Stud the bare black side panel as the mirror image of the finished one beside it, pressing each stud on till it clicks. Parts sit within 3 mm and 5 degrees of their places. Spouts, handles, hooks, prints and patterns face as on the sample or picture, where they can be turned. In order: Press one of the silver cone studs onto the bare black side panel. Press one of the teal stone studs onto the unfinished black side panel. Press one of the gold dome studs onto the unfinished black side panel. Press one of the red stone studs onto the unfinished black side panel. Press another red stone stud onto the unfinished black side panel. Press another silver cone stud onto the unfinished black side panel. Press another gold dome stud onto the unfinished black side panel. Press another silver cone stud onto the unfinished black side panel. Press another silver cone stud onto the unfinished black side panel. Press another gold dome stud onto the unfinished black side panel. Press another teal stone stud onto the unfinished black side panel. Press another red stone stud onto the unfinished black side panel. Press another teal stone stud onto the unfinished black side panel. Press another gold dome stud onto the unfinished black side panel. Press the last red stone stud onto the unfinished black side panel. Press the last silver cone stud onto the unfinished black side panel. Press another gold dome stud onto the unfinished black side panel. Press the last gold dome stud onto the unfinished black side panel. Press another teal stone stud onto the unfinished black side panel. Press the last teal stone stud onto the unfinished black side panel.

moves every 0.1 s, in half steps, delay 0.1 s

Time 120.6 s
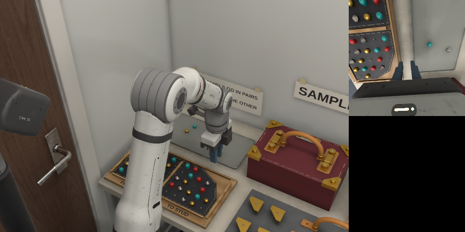C540 R521749493500600499555500584020e485633425

R545502601
R543508598
R539514588
R527522561
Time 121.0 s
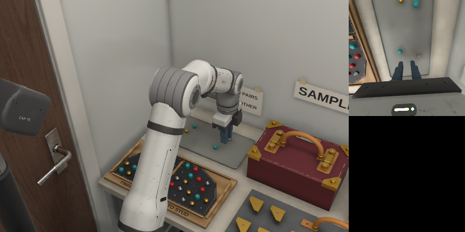C540 R531750514500600499555501583020e492644441

R516524534
R506514513
hold
R500500500
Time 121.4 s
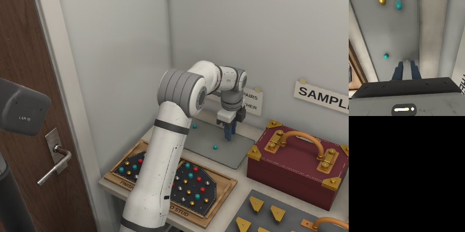C540 R534754520500600500555500583020e496651448

hold
R500502500
R500512500
R500522500
R500522500
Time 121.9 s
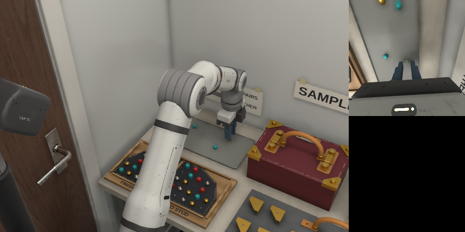C540 R534755520500600500555500583020e496651449

R500514500
R499508498
hold
R500500500
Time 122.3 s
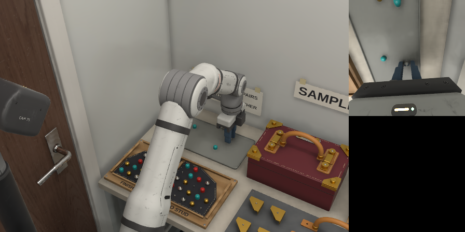C540 R534759520500600500555500583020e497652450

hold
R500500500500498500480
hold
hold
hold
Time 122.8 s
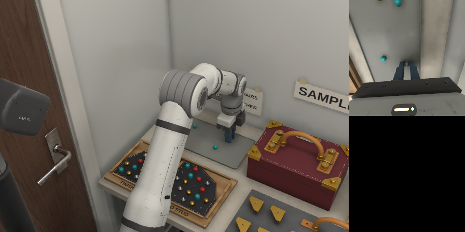C540 R534759520500600500554500584014e497652450

R500496500
R500480497
R496460493
R479448473
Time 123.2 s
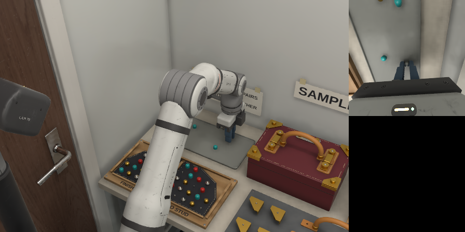C540 R534758520500600500554500584013e496652449

R461448449
R447464430
R440484419
R438498416
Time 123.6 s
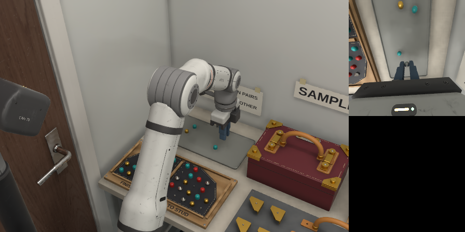C540 R527748511501600501554499584013e490642439

R437500415
R437498415
R437498415
R438500416
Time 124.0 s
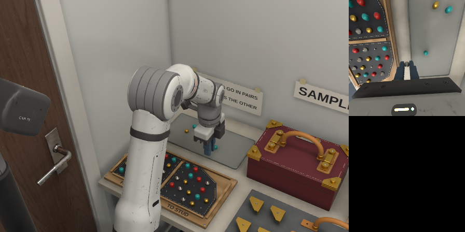C540 R514748493501600500554499584013e482633425

R438500416
R438500416
R438500416
R442502421
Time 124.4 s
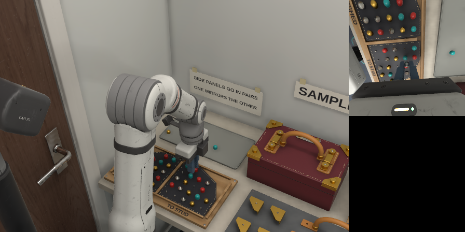C540 R500748476501600500554499584013e474627411

R448502428
R463504448
R475506466
R487506485
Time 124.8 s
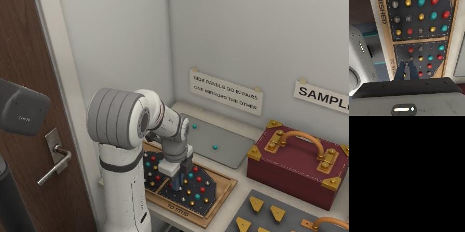C540 R489748461501600501554499584013e468625397

hold
hold
hold
R500512500
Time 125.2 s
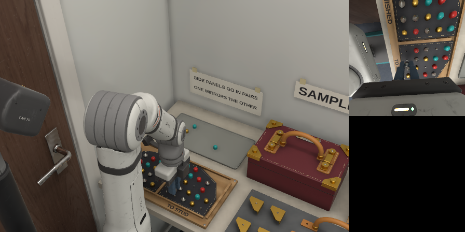C540 R487749459500600500554500584013e467624396

R500526500
R501530502
R500528500
R500528500
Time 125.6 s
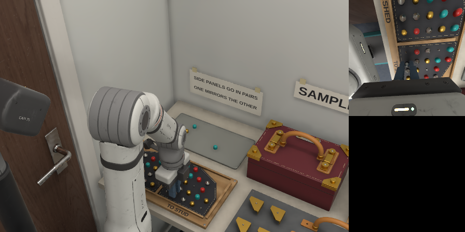C540 R487753459500600500554500584013e469625400

R500528500
R500512500
R500502500
R500500500
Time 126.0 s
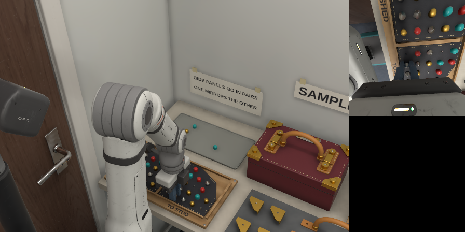C540 R487756459500600500554500584013e470625403

hold
hold
R500498500500502500510
R500496500500502500505
R500494500
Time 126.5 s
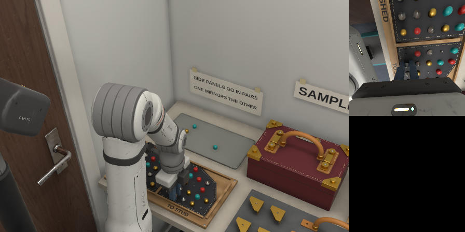C540 R487756459500600500555500584017e469625403

R500490500
R500482497
R502476499
R500482500
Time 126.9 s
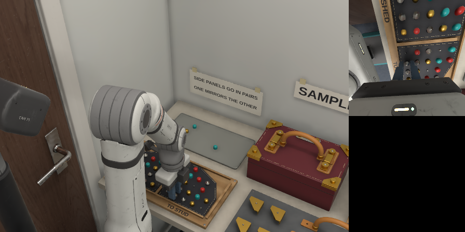C540 R488753459500600500555500584018e469625401

R500492500
hold
hold
R500502500500500500482
R500504500
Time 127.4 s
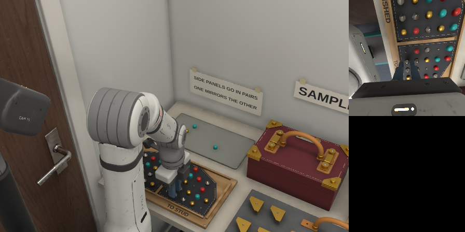C540 R488752459500600500555500584018e468625398

R500508500
R500512500
R500518500
R500528500
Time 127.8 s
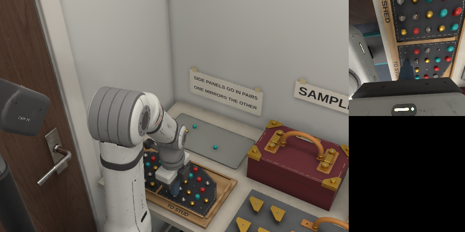C540 R488752459500600501555499584000e468625399

hold
R499522498
R499508498
R499494498
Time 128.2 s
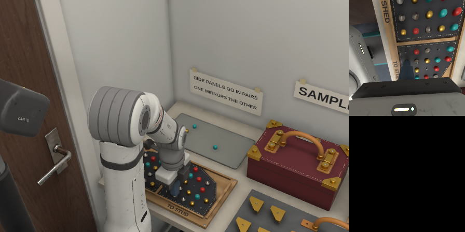C540 R488753459500600501555499584000e469625400

R499490498
hold
hold
hold
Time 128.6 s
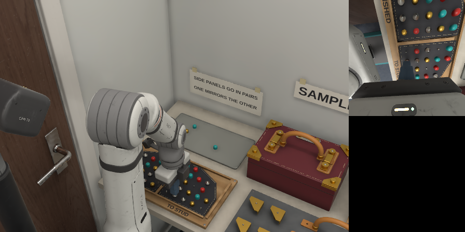C540 R487751459500600500555500584000e468625398

R500492518500500500520
R499488541
R495490571
R491494593
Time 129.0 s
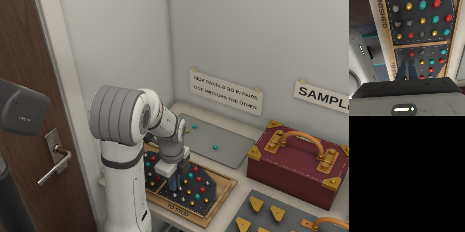C540 R487750465500600500555500583013e469625400

R491496606
R491498609
R490500607
R490500607
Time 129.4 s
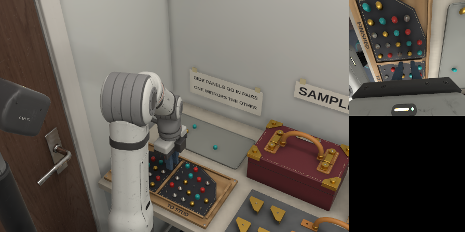C540 R486749487500600500555500584020e471628416

R491500609501498502500
R491500606
R491500606
R491502606
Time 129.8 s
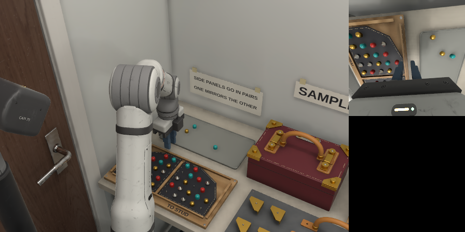C540 R484749510500600500554501584020e472635433

R492508600
R492516589
R494522561
R498522534
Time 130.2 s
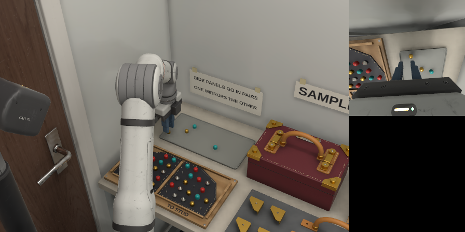C540 R482752530500600499554501584020e472645448

R499514514
hold
hold
hold
hold
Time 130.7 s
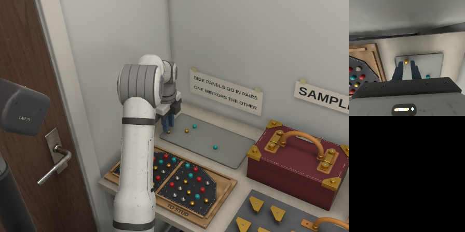C540 R482754532500600500554500584020e472648453

R500512497
R500524497
R499524498
R500516500
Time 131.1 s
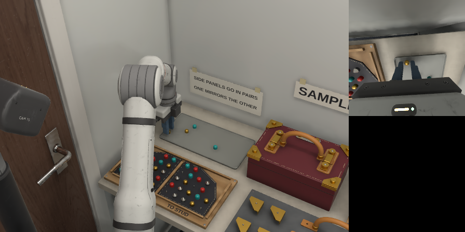C540 R482757532500600500554500584020e472649453

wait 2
R500500500
hold
R500500500500500500480
hold
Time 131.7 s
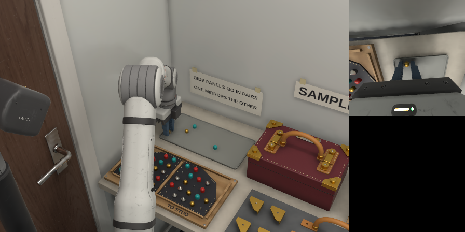C540 R482759532500600500554500584020e472650454

hold
hold
R500496500
R499478498
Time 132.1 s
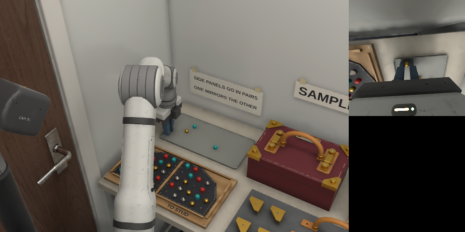C540 R482759532500600500554500584013e472650454

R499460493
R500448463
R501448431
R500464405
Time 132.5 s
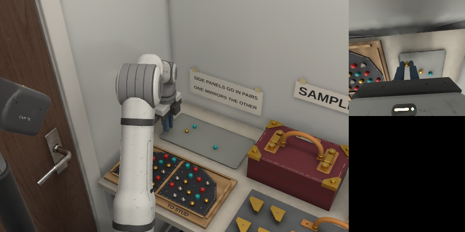C540 R482751527500600500554500584013e472646449

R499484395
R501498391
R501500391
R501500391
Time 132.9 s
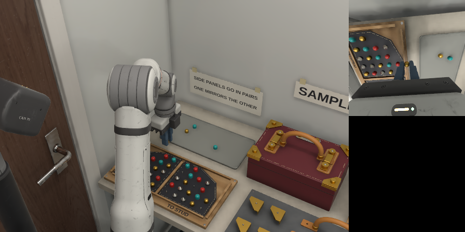C540 R482747505500600501554500584013e471635432

R501500391
R501500391
R499500392
R501500398
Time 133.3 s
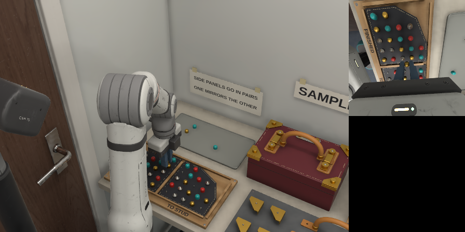C540 R482747482500600501554500584013e469628415

R501502406
R501506431
R499506456
R500504482
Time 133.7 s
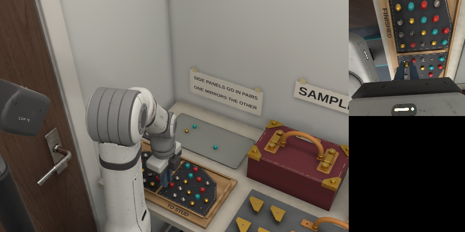C540 R481748465500600500554500584013e467625400

R499502493
hold
hold
R501514502
R501526502
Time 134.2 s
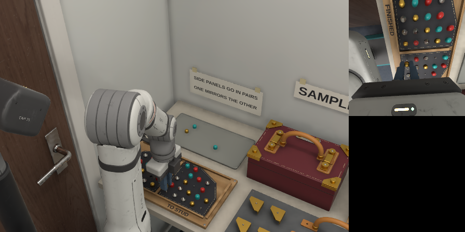C540 R481749463500600500554500584013e467625398

R500530500
R499528498
R500528500
R500526500
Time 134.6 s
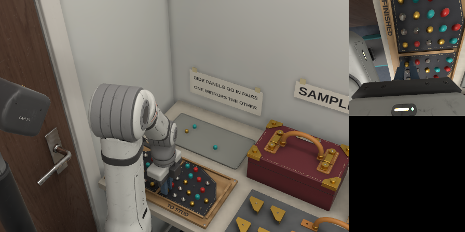C540 R481754463500600500554500584013e468625403

R500512500
R500502500
hold
R500500500
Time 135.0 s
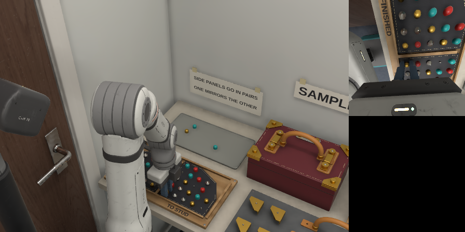C540 R481756463500600500554500584013e468626405

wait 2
R500500500500502500510
R500498500500502500507
R500498500500500500500
hold
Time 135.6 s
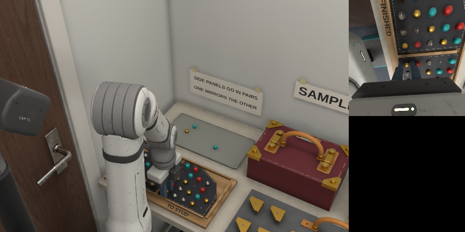C540 R481756463500600500555500584021e468626405

hold
hold
R503490503
R502470506
R508464530
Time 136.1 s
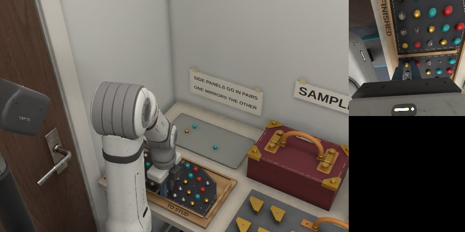C540 R481755463500600500555500584020e468625404

R514472568
R521486598
R524496607
R524498607
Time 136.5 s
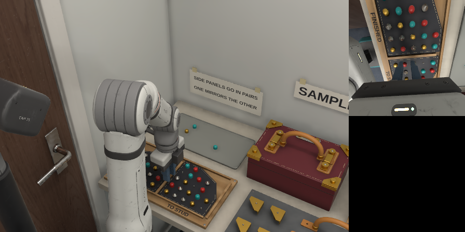C540 R484749476500600500555500584020e470627410

R525500608
R525500608
R525500605
R524500607
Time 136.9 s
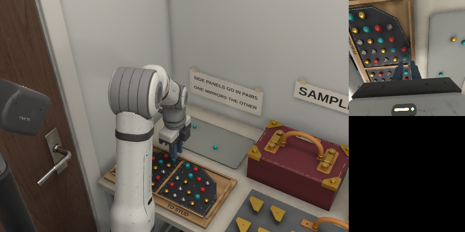C540 R490749498500600500555501584020e474633427

R524500607
R523506602
R522512595
R517518575
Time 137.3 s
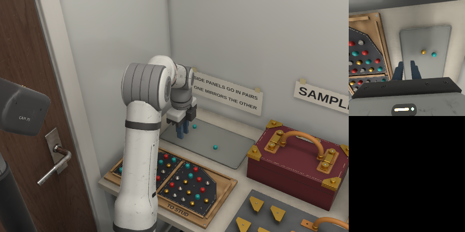C540 R495750521500600500555501584020e477642444

R511522549
R504518523
R501510507
hold
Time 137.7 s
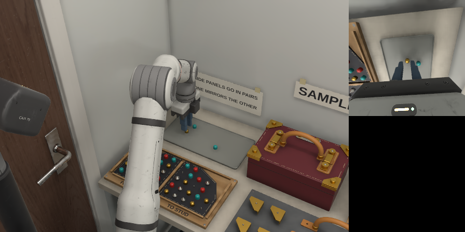C540 R498754532500600500555500584020e479650453

hold
hold
R500512500
R502522499
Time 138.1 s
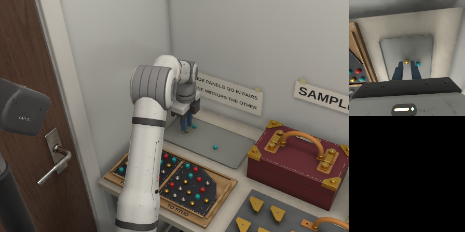C540 R498754532500600500555500584020e479650453

R502524499
R500516500
hold
hold
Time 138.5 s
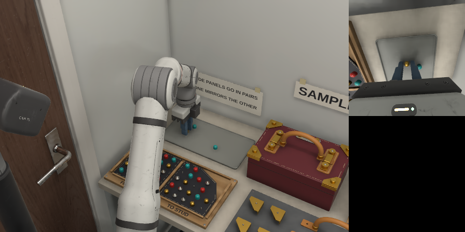C540 R498759532500600500555500584020e480651455

hold
R500500500500500500480
hold
hold
hold
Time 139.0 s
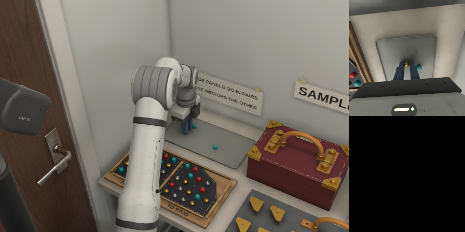C540 R498759532500600500555500584013e480651455

R500496500
R499482498
R500464494
R498450470
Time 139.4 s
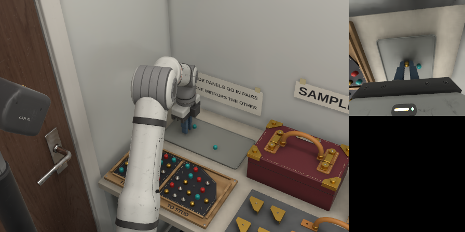C540 R498757532500600500555500584013e480651454

R496448443
R494462420
R494482407
R493496400
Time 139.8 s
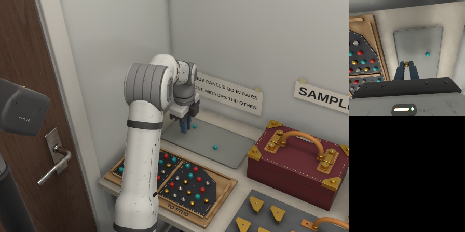C540 R497748519500600501555500584013e478642444

R492498399
R493500400
R493500403
R492502409
